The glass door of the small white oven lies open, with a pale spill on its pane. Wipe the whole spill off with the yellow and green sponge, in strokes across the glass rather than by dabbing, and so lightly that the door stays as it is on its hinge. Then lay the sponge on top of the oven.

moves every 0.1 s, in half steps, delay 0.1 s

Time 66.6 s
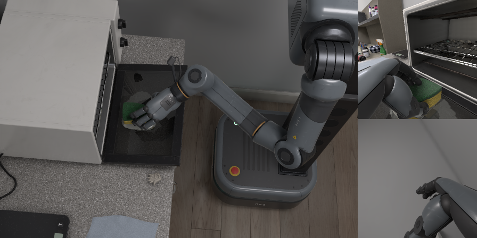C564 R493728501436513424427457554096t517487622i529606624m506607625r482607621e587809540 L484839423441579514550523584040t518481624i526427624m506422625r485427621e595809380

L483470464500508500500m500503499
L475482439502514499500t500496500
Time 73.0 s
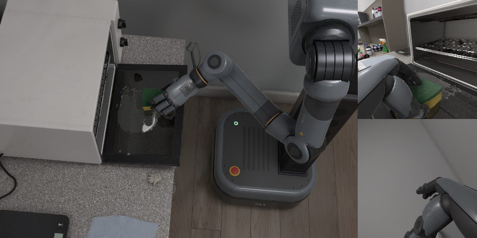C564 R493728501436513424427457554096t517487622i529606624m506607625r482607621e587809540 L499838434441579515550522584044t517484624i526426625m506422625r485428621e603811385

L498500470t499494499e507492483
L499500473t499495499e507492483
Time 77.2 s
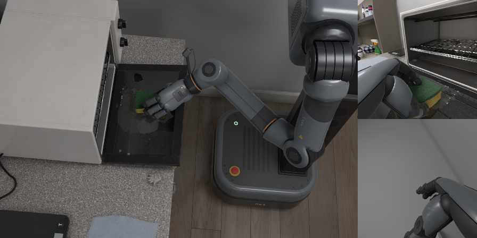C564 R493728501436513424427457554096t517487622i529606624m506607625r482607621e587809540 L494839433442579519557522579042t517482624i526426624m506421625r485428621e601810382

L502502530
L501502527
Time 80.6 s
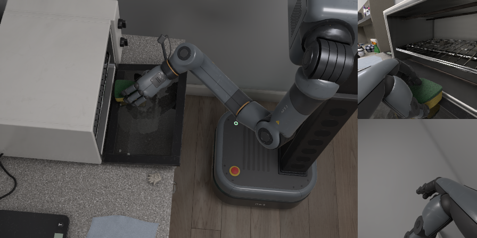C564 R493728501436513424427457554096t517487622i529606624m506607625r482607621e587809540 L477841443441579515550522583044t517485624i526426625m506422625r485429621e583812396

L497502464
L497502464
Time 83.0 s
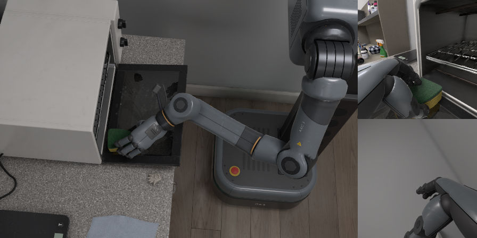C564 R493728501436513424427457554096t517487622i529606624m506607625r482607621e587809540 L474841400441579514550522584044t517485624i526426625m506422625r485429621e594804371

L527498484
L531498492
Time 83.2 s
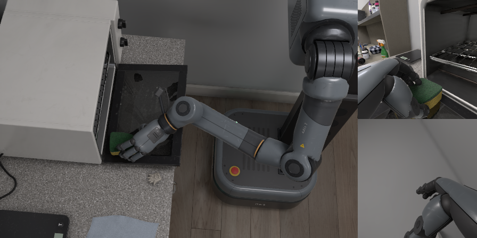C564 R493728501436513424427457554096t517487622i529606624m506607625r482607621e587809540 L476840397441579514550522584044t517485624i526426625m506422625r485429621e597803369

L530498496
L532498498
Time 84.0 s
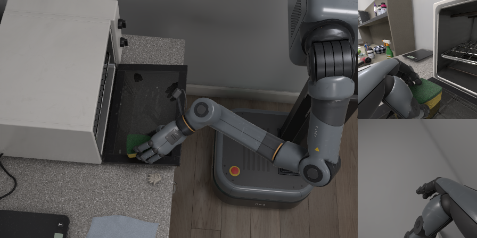C564 R493728501436513424427457554096t517487622i529606624m506607625r482607621e587809540 L489838395441579514549522584045t517485624i526426625m506422625r485428621e608800365

L492440544t500491499i500502500
L489440570t500493499e458520524
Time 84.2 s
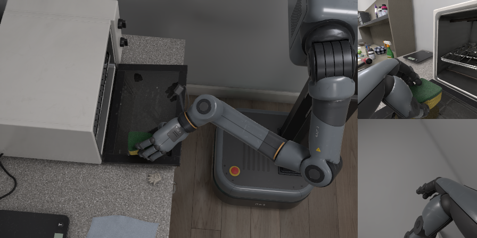C564 R493728501436513424427457554096t517487622i529606624m506607625r482607621e587809540 L490833397441579514549522584042t517483624i526427625m506422625r485428621e608801365

L489444586t500495500i500499500e447524535
L490446591m500504500e443528549
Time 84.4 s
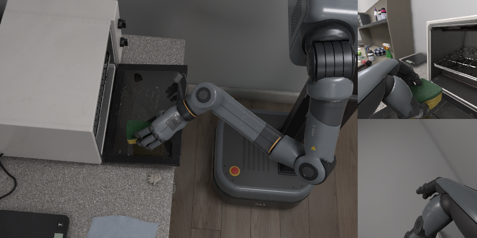C564 R493728501436513424427457554096t517487622i529606624m506607625r482607621e587809540 L489826404441579514549522584041t517482624i526427625m506422625r485428621e604803368

L491448587e445526551
L493458571t500495499
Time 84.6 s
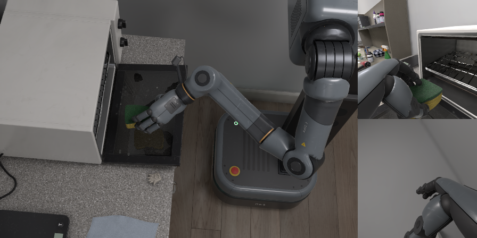C564 R493728501436513424427457554096t517487622i529606624m506607625r482607621e587809540 L487820414441579514549522584043t517484624i526426625m506422625r485428621e597806373

L495472548500502500500m500504499
L498486524
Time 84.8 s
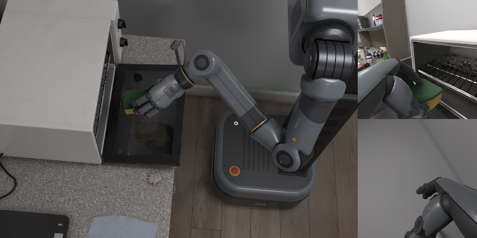C564 R493728501436513424427457554096t517487622i529606624m506607625r482607621e587809540 L487815423441579514549522584044t517484624i526426625m506422626r485428621e592808379

L499496504
Lm500503499
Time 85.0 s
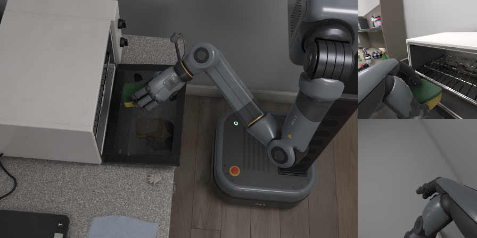C564 R493728501436513424427457554096t517487622i529606624m506607625r482607621e587809540 L486814426441579514550522584044t517484624i526426625m506422626r485428621e590809381

hold
Lt500495500
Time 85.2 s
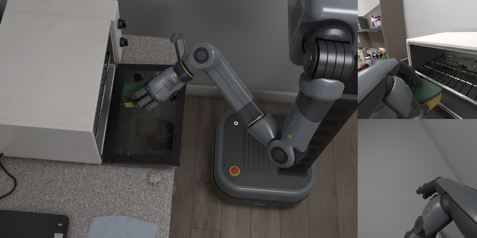C564 R493728501436513424427457554096t517487622i529606624m506607625r482607621e587809540 L486814426441579514550522584044t517485624i526426625m506422626r485428621e590809381

hold
L498482499499500502500
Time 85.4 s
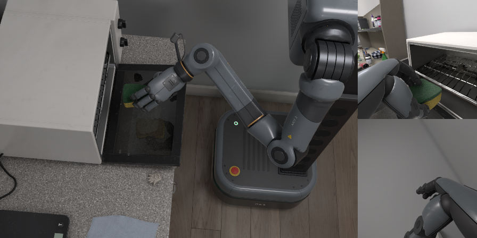C564 R493728501436513424427457554096t517487622i529606624m506607625r482607621e587809540 L486814426441579514550522584044t517485624i526426625m506422625r485428621e590809381

L496456499499502504500t500493500m500504499
L492432500501502504500t500492499i500501500e473494501
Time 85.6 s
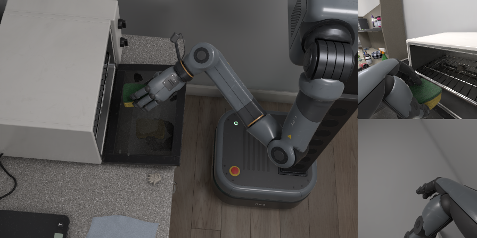C564 R493728501436513424427457554096t517487622i529606624m506607625r482607621e587809540 L486812426440579514550523584045t517485624i526426625m506422625r485428621e589809381

L490412499502502507500e462492502
L486404498500504508500t500493499e457492507
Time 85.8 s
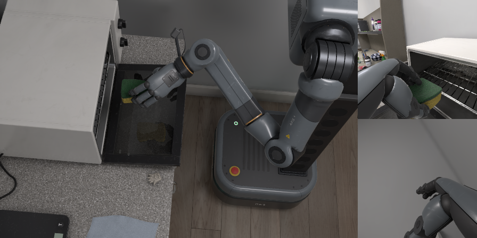C564 R493728501436513424427457554096t517487622i529606624m506607625r482607621e587809540 L485805426439578515550523583045t517485624i526426625m506422625r485428621e587808381

L479402501499504510500e450490509
L465408501501504511500t500495500e441486513
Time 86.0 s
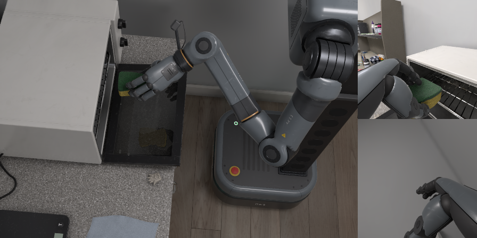C564 R493728501436513424427457554096t517487622i529606624m506607625r482607621e587809540 L484794425437576516551525583044t517484624i526426625m506422625r485428621e582807382

L448418502501504511500e434480515
L429436504i500499500e428476520
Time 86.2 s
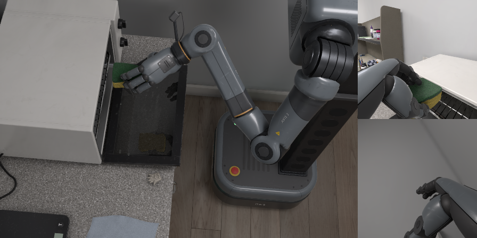C564 R493728501436513424427457554096t517487622i529606624m506607625r482607621e587809540 L480783426434573517551526582044t517484624i526426625m506422625r485428621e576806383

L414454506e427470524
L403476505e436470524
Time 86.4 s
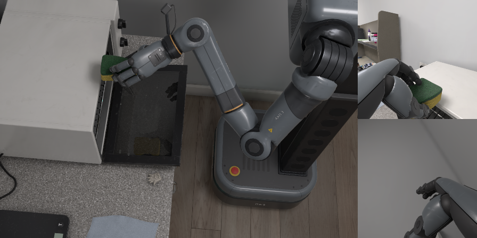C564 R493728501436513424427457554096t517487622i529606624m506607625r482607621e587809540 L472776426433572518551528582045t517485624i526426625m506422625r485428621e567803385

L401494506e445470520
L403508505e454472519
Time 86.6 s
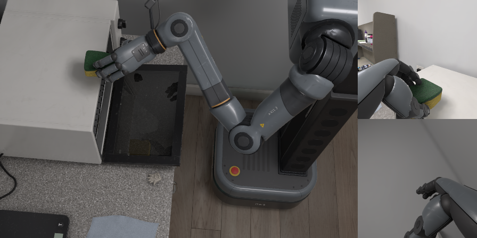C564 R493728501436513424427457554096t517487622i529606624m506607625r482607621e587809540 L462773427433572518551527581045t517485624i526425625m506422625r485428621e560800388

L412518505e462476519
L431530504501500502500e475486514
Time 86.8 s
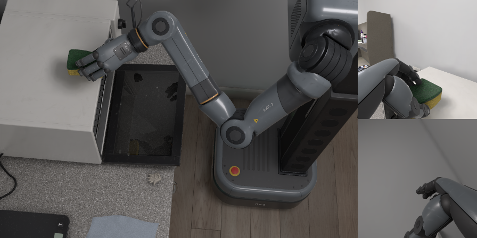C564 R493728501436513424427457554096t517487622i529606624m506607625r482607621e587809540 L451774428433572518551527581045t517485624i526425625m506422625r485428621e554796390

L451542503e492496508
L472544503e501502502
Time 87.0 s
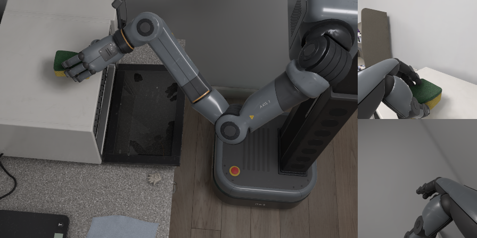C564 R493728501436513424427457554096t517487622i529606624m506607625r482607621e587809540 L443776428433572518551527582045t517485624i526425625m506422625r485428621e551794392

L487538501
L496526499
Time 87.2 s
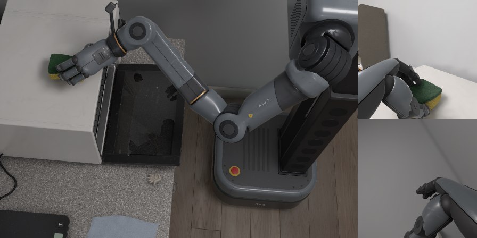C564 R492728501436513424427457554096t517487622i529606624m506607625r482607621e587809540 L439781429432571518551527582045t517485624i526425625m506422625r485428621e551794393

hold
Li500501500
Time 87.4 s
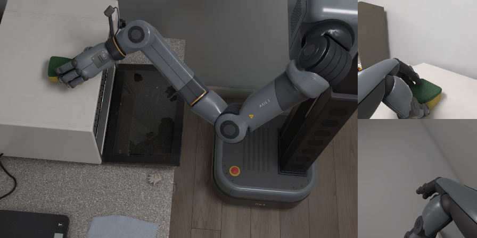C564 R493728501436513424427457554096t517487622i529606624m506607625r482607621e587809540 L438784428432571518551527582045t517485624i526425625m506422625r485428621e551795393

L500502500
hold
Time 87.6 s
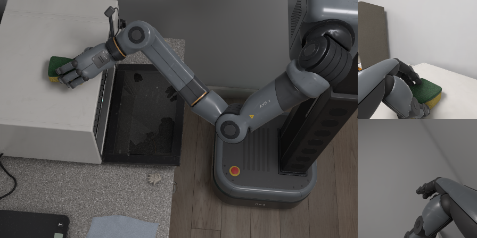C564 R493728501436513424427457554096t517487622i529606624m506607625r482607621e587809540 L438784428432571518551528582045t517485624i526425625m506422625r485428621e551795393

hold
Lt499495499i500499500m500503499r500501500
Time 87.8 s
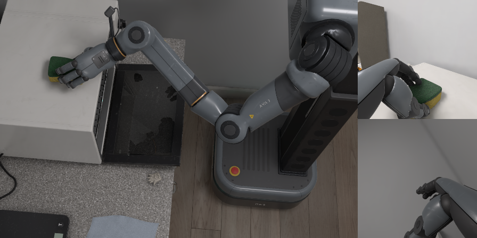C564 R493728501436513424427457554096t517487622i529606624m506607625r482607621e587809540 L438784428432571518551528582045t517485624i526425625m506422625r485428621e552795393

Lt499504501i501491502m500495500r499492501
Lt499517500i502480501m500483500r498483501
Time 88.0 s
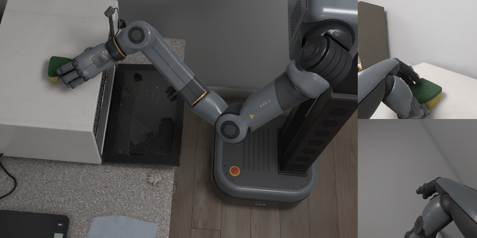C564 R493728501436513424427457554096t517487622i529606624m506607625r482607621e587809540 L438784428432571518551528582045t517485624i526425625m506421625r485428621e552795393

Lt500521499i502478500m500478499r498475500
Lt500520497i502480497m500481498r498482499
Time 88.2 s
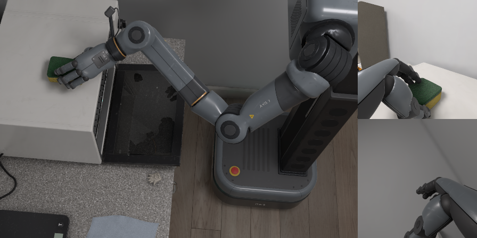C564 R493728501436513424427457554096t517487622i529606624m506607625r482607621e587809540 L438784428432571518551528582061t517492625i527416627m506414626r484420622e552795393

Lt500512498i501490498m500490499r499485498
Lt499508498m500497500
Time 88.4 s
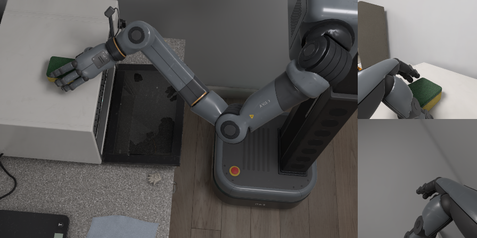C564 R493728501436513424427457554096t517487622i529606624m506607625r482607621e587809540 L438784428432571518551527582088t518504624i528401625m506399625r483404622e552795393

Lm500501500
L502494501t499503499i500501500r500499500
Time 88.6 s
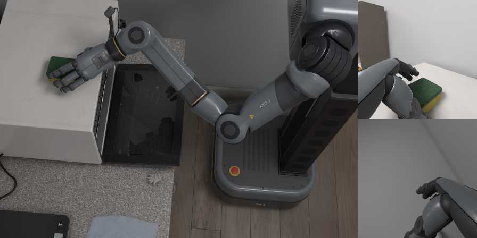C564 R493728501436513424427457554096t517487622i529606624m506607625r482607621e587809540 L438784428432571518551527582096t518510623i529397624m506396624r482398621e552795393

L506474500
L513450499t500499500
